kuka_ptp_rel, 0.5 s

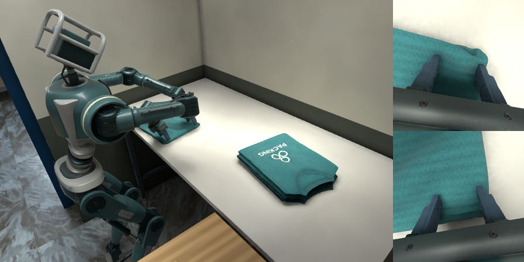R joints 86 19 -110 119 -124 77 -76, 372 -20 824, 33 4 -94, 7 -100 -1, 53. L joints 84 6 -104 70 69 -68 75, 568 -8 824, 34 2 -94, 5 -100 -1, 55. Torso joints 364. Base. Camera -229 -1160 1640, 49 69 -53, 78 -62 -9

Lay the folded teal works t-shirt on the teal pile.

R: PTP_REL {A1 0.09, A2 -0.05, A3 0.11, A4 0.12, A5 0.11, A6 0.12, A7 0.06}
R: GRIP(56.2)
L: PTP_REL {A1 0.13, A2 0.07, A3 0.29, A4 0.15, A5 0.02, A6 -0.32, A7 -0.08}
